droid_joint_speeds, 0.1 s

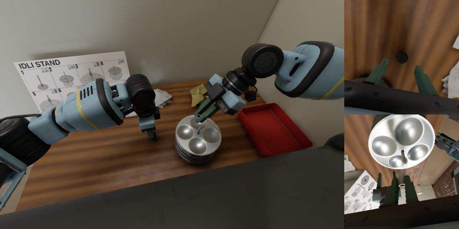R joints 97 61 -76 124 108 -66 -40, 382 -150 219, -8 59 -81, -99 -15 -1, 14. L joints 88 15 -79 97 69 -96 -12, 445 17 93, 1 -1 -100, 100 0 1, 58. Torso joints 457. Base. Camera 155 -14 564, 58 -12 -80, -20 -98 0

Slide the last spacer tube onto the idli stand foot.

[-0.12, 0.13, -0.04, 0.17, -0.11, 0.11, -0.01, 1.00, -0.02, -0.03, -0.02, -0.05, -0.03, 0.03, -0.01, 0.47, 0.000, 0.000, 0.000, 0.00]
